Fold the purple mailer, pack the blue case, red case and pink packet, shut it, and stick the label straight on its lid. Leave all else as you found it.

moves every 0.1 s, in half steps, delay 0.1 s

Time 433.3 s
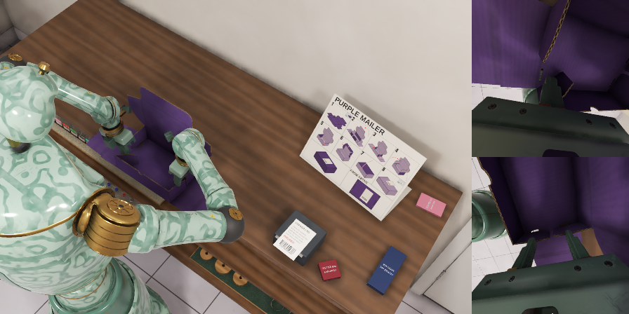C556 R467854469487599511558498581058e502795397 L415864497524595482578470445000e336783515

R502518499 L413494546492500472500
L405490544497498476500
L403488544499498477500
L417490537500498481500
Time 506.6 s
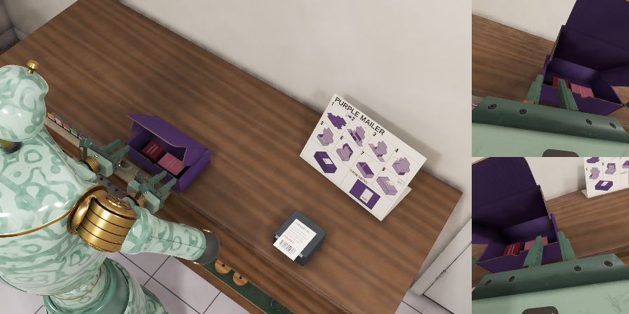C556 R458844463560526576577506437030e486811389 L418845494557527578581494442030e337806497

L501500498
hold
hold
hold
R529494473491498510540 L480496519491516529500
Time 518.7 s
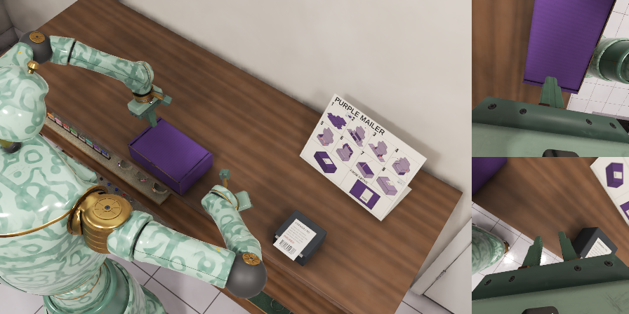C556 R515840429532584545587455522033e510758344 L440840510511599492438501422000e367759514

R577496406505470449500
R579496407505470449500
R578496409505470449500
R570494415504472451500e460490446 Le498500499
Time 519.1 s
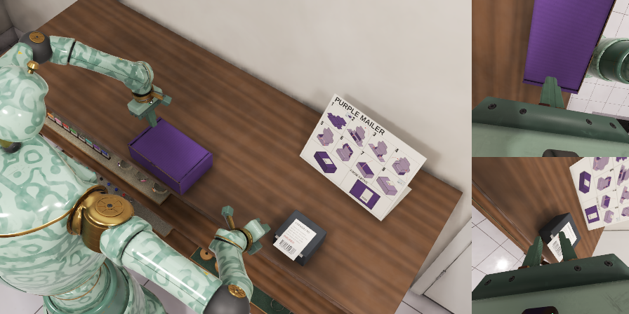C556 R532839410549567556558427536033e501752327 L440840510511599492438501422000e367759514

R564494421505474456500e462502453
R544496444504480468500e472508468 Le500502500
R521500473501488484500e488506486
R506496495
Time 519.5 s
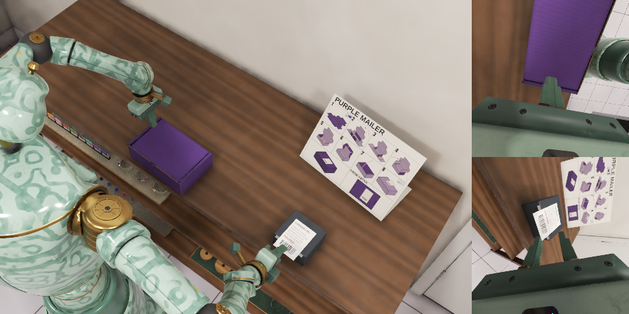C556 R541839398555553564535415541033e495753321 L441840510511599492438501422000e367760514

hold
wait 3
L501498498
hold
hold
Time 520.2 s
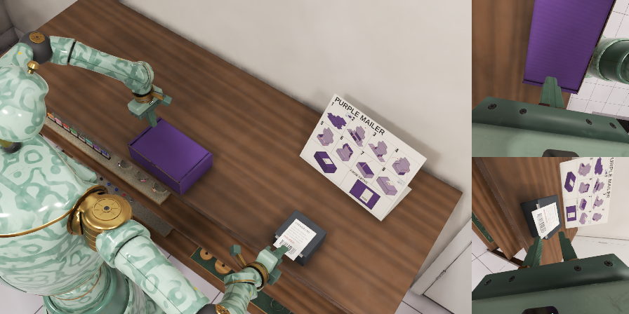C556 R541839398555553565534415541033e495753320 L441840510511599492438501422000e367760514

hold
R495518503512502489500e527510533
R488536505526502477500e561524579
R484544510533500473500 L500500500
R496542520533498475500
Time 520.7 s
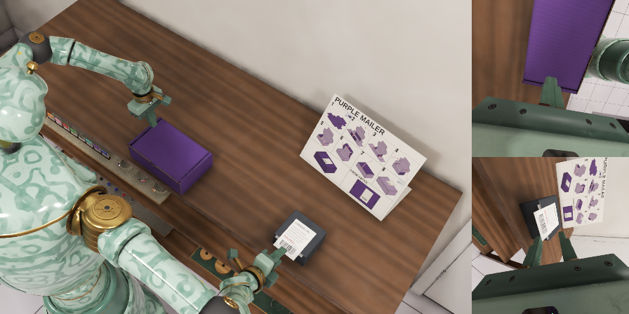C556 R540844398561539569525408530033e505758334 L441840510511599492438501422000e367759514

R510540530528498477500e538582610
R520528537519500485500e512568564
R528514538509502492500e501540530
R523502526503502497500
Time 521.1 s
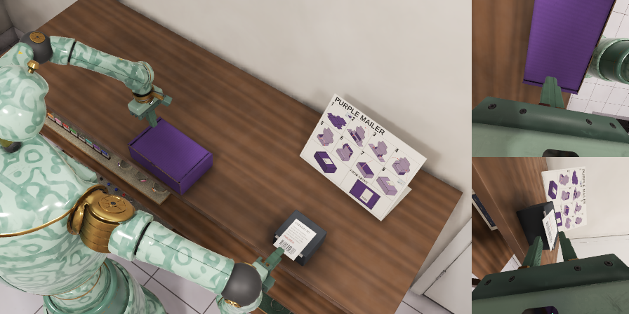C556 R543851404564518575512402514033e510771350 L441840510511599492438501422000e367760514

R510500509501502498467
hold
hold
hold
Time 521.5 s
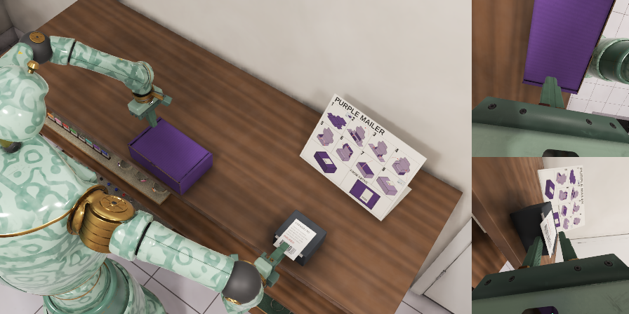C556 R545851407565517574511401513033e510771351 L441840510511599492438501422000e367760514

hold
hold
hold
hold
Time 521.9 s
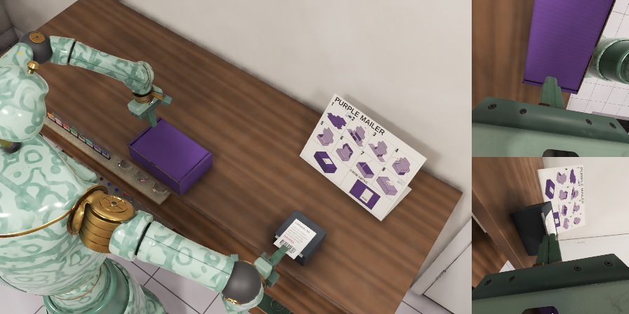C556 R545851406565517574511401513000e510771351 L441840510511599492438501422000e367760514

R495494494
R487482488
R478454475e487462442
R468430474e476448420
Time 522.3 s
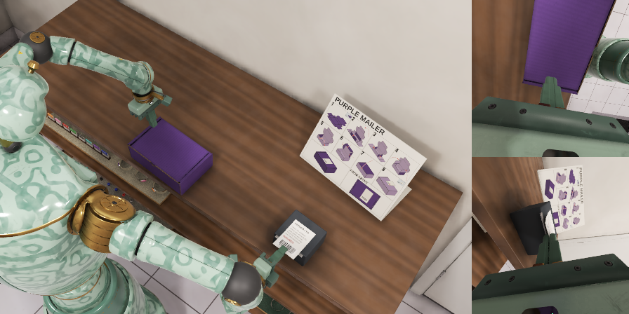C556 R544849405565517574511402513000e509768345 L441840510511599492438501422000e367760514

R443432508
R416448550
R402460573
R399466576
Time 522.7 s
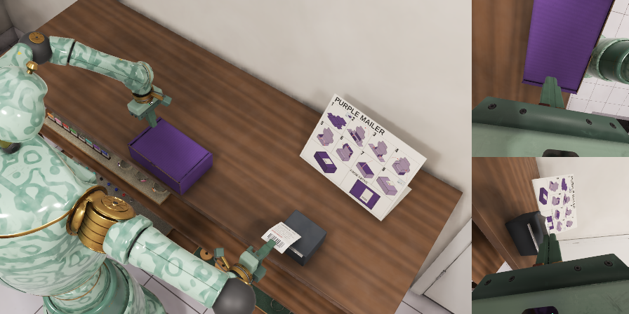C556 R530836409565518574511402514000e507763338 L441840510511599492438501422000e367760514

R401472578
R404480581e513550558
R407490586e513564575
R407496591502498501500e505574585
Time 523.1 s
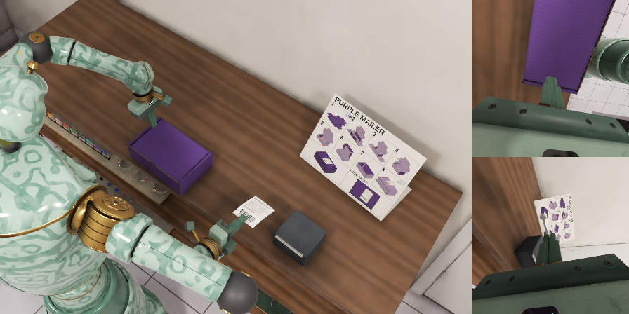C556 R510831426565517574511402514000e509773350 L441840510511599492438501422000e367759514

R409500591e494580588
R409498591e482580593
R410498590e470580591
R409498591e459578592
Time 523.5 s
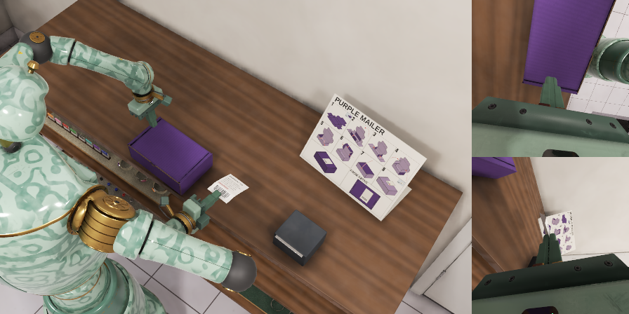C556 R491831445564517575511401513000e506790369 L441840510511599492438501422000e367759514

R409500591e449574591
R409500591500498500500e440566593
R410498590e435556591
R408498589e429548589
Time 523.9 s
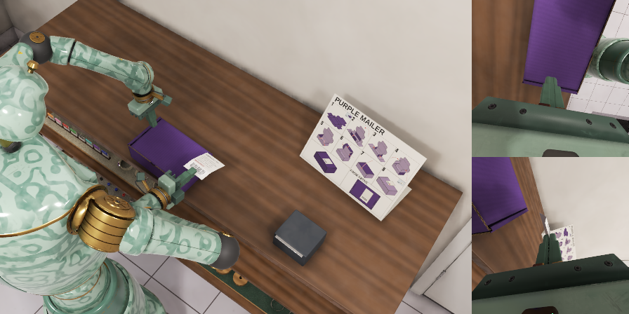C556 R473831465564517575511401513000e494804388 L441840510511599492438501422000e367759514

R410498590e423538589
R413504586e420528584
R425526573
R443550556
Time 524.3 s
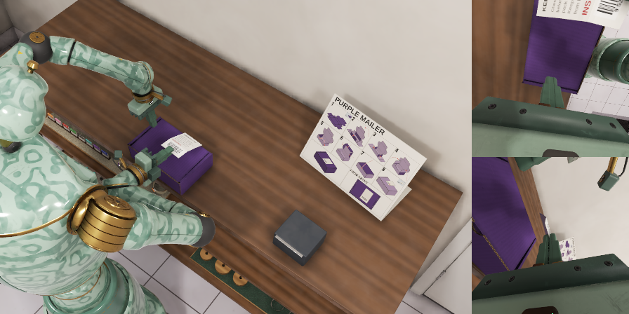C556 R454832484564517575511401513000e477811406 L441840510511599492438501422000e367759514

R468558528
R488556505
R496546493
R496538493
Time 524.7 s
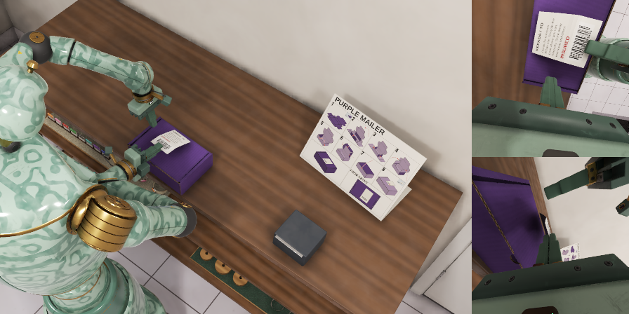C556 R448844489564517575511401513000e469814408 L441840510511599492438501422000e367759514

R494530492500498500500e496502501
R496524493
R499514496
hold
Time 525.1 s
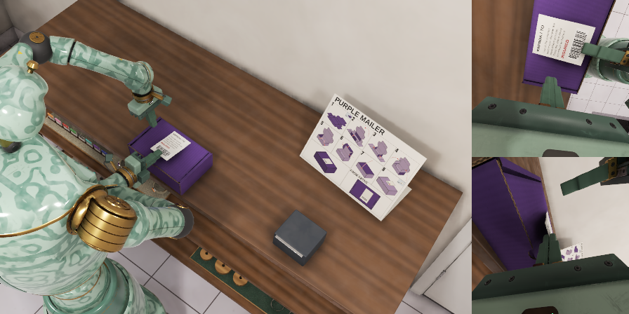C556 R447850488563517576510401513000e468815408 L441840510511599492438501422000e367760514

hold
hold
L530506470506502506500
L560516441512502510500e588498458
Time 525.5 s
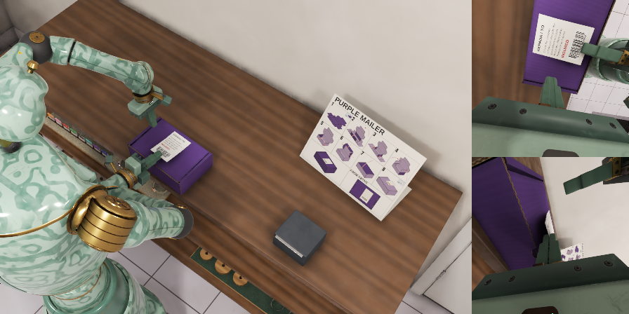C556 R447850488563517576511401513000e468815408 L441840510511599492438501422000e370760513

L570532429515502511500
R501498498 L560544439515500511500
L534546464510500507500
L510540486
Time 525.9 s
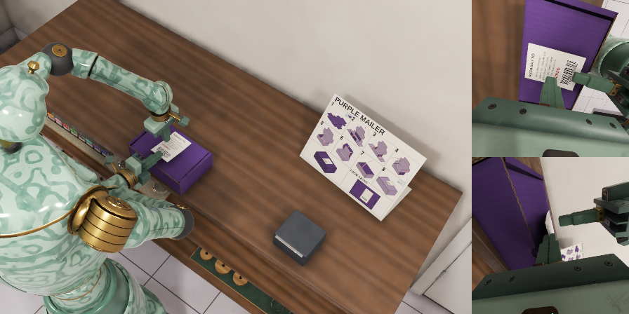C556 R447850488563517576511401513000e468815408 L454848496502600502436503423000e388764501

L500530500
L498522499
L498520499
R499492502502500499512 L498524499
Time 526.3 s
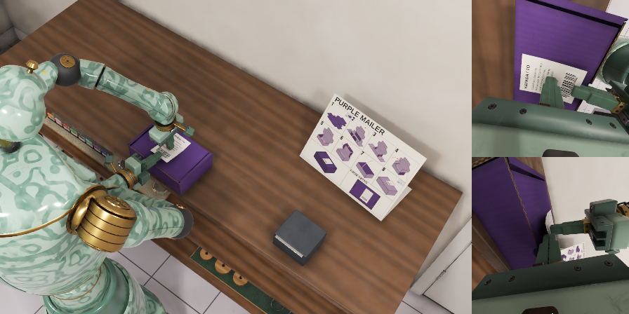C556 R447851488563519575512402514000e468815408 L454852496502600503437504423000e388766500

R500488500 L498522499
R497488497
R480494477
R470494453 L499516502
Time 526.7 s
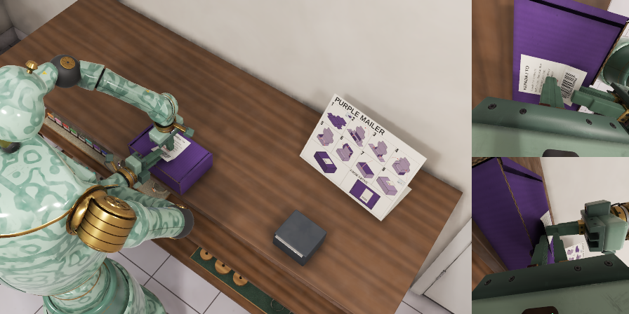C556 R447849488563518575511402513013e468815408 L454853496502600503437504423000e388767499

R501484427 L498500499
R543472421e560496439 L496484499500500500540
R542478446 L499480498500500500540
R517490478501500498500 L497486497500500500540
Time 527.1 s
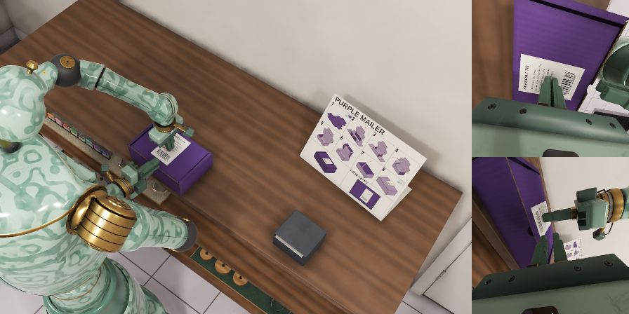C556 R449845473563518576512402514012e476816397 L454851496502600503437504423033e388765501

L495500496500500500524
L498510501
L500516500
L501516498
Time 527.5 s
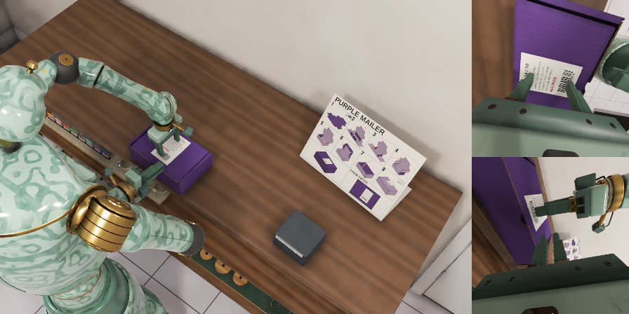C556 R450844472563517576511402514012e476816397 L454852496502600503437504423064e388766500

L501516498
L501520498
hold
L498520499
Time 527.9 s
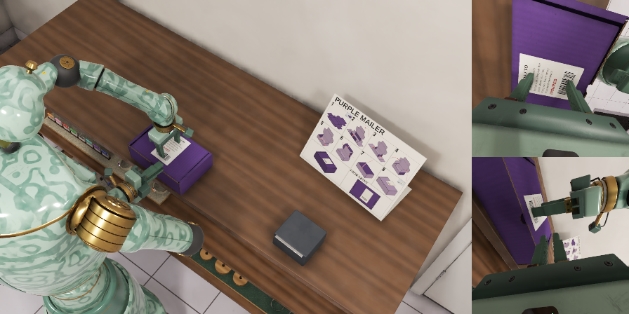C556 R450844472563517576511401513012e476816397 L454853496502600503436503423064e388767500

hold
hold
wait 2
R503500503
R503502503
